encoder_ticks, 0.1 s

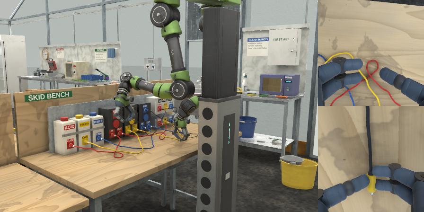R joints -71 -28 99 -38 -66 -89, 188 -63 26, -8 2 -100, -99 8 8, 4, tips 0 -10 126, 12 10 130, -12 11 130. L joints 10 -21 123 -43 -103 -115, 262 333 203, -26 0 -97, 0 100 0, 24, tips 0 21 130, 12 -20 130, -12 -20 130. Torso joints 829. Base. Camera -920 1420 546, 65 -74 -16, -75 -66 0
1236,1729,3172,1615,1299,1033,4,0,-10,126,12,10,130,-12,11,130,2161,1805,3445,1557,875,739,24,0,21,130,12,-20,130,-12,-20,130,829,0,0,2048

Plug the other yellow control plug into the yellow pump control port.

1289,1730,3286,1639,1186,993,0,0,1,118,12,-1,123,-12,-1,123,2161,1805,3445,1557,875,739,24,0,21,129,12,-20,130,-12,-21,131,830,0,0,2048
